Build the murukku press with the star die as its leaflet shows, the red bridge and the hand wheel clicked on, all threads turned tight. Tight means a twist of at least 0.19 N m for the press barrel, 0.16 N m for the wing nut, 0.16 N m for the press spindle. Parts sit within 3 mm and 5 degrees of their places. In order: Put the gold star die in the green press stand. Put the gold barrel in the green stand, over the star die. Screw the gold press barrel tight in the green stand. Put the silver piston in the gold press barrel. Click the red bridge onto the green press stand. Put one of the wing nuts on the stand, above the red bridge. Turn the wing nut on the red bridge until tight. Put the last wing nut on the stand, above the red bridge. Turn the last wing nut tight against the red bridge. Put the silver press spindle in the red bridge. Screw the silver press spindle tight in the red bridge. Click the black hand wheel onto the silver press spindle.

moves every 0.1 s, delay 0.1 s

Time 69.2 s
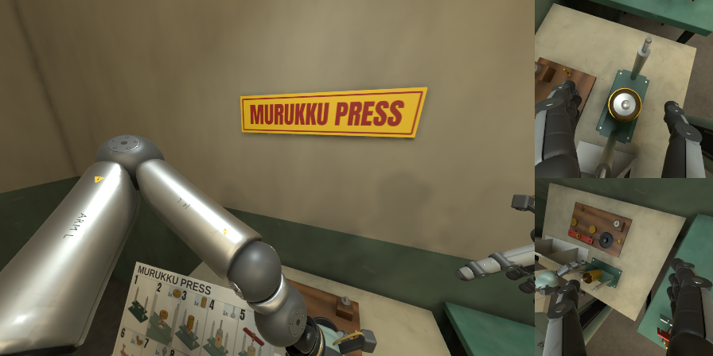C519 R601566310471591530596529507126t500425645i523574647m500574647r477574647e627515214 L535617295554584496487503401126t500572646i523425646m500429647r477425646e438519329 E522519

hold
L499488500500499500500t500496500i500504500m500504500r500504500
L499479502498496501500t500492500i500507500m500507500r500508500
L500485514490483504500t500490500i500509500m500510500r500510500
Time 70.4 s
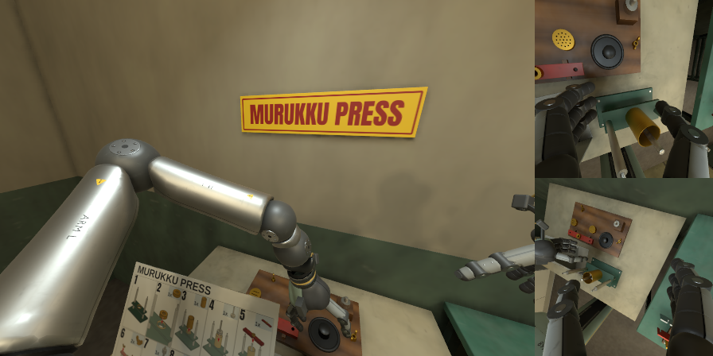C519 R601566310471591530596529507126t500425645i523574647m500574647r477574647e627515214 L530618326531595498586471459084t500556645i523453647m500454647r477453647e437521330 E522519

L471522529489448511500t500491500i500512500m500512500r500512500e503512506
L468524526491448511500t500490500i500511500m500505500r500506500e502513506
L466526524493447511500t500490500i500505500m500505500r500505500e502515507
L463529521495447511500t500490500i500504500r500504500
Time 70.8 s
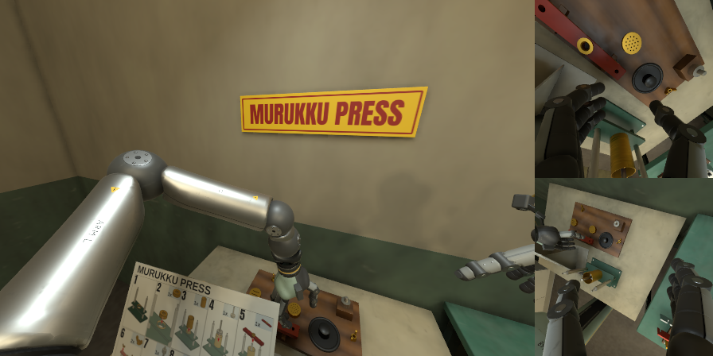C519 R601566310471591530596529507126t500425645i523574647m500574647r477574647e627515213 L518628340515599499592486536061t500546645i523466647m500467647r477466647e437527333 E522519

L463530519497451510500t500490500m500503500
L468526515499463507500t500498500i500503500r500502500
L476520510500477505500t500494499i500504499m500505499r500505499
L487510504501489503500t500498500i500500499m500501500r500501500
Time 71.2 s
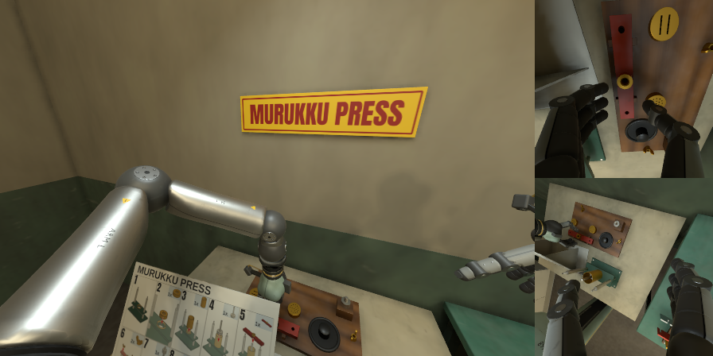C519 R601566310471591530596529507126t500425645i523574647m500574647r477574647e627515213 L502640348502600500548500588049t500536645i523470647m500469647r477469647e435535336 E522519

L495503500t500499500
Lt500494499i500502500m500502500r500502500
Lt500499500i500499501m500499500r500499500
Lt500497500i500501501m500500499r500501500
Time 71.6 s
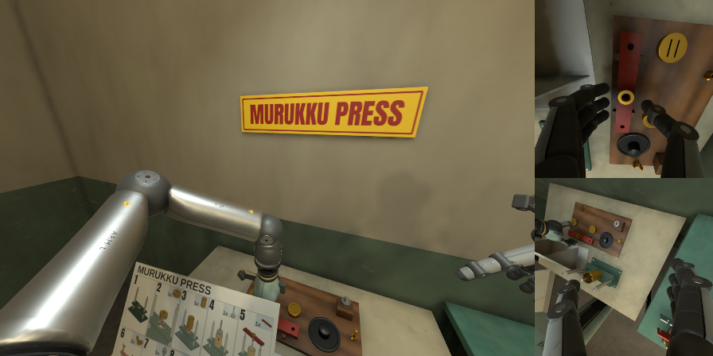C519 R601566310471591530596529507126t500425645i523574647m500574647r477574647e627515213 L499643350499600500539500592045t500534645i523471646m500471647r477471647e435537336 E522519

Lt500499500i500498500m500498500r500498500
L499501500i500499500
L500507500
L501514500
L501518500
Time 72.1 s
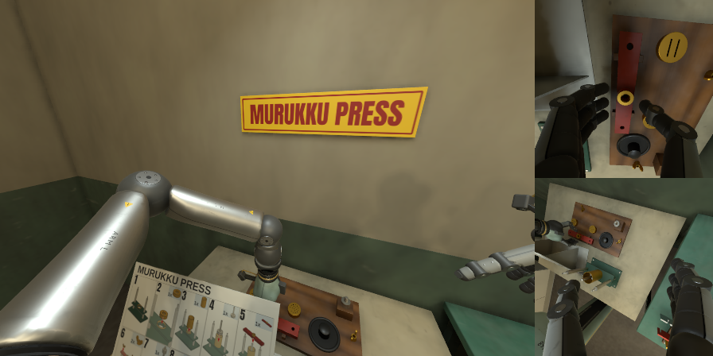C519 R601566310471591530596529507126t500425645i523574647m500574647r477574647e627515213 L499645350499600501540500592043t500532645i523470647m500470646r477470647e435538337 E522519

L500519500t500499500i500502500m500502500r500502500
L500516500t500495500i500505500m500505500r500505500e505508503
L500511499t500492500i500509500m500508500r500509500e504505502
L499505499t500489500i500507500m500510500r500510500e502503501
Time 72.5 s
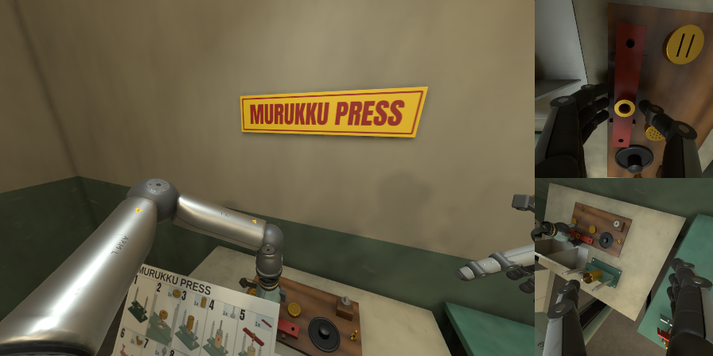C519 R601566310471591530596529507126t500425645i523574647m500574647r477574647e627515213 L500653350499600500540500592041t500531645i523472647m500472647r477472647e437542338 E522519

L499502499t500496500i500505500m500505500r500505500e501501500
Lt500501500i500505500m500505500r500501500
Lt500486495i500508497m500507497r500508497
Lt500470487i500515495m500514495r500515495
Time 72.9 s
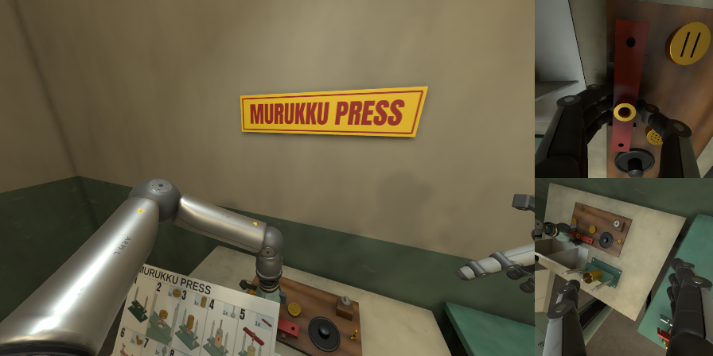C519 R601566310471591530596529507126t500425645i523574647m500574647r477574647e627515214 L500654350499600500540500592029t500526645i523478647m500479647r477478647e438542338 E522519

Lt500460478i500520492m500520492r500521492
L499498499
L500494498i500521492m500521492r500521492
L503487497
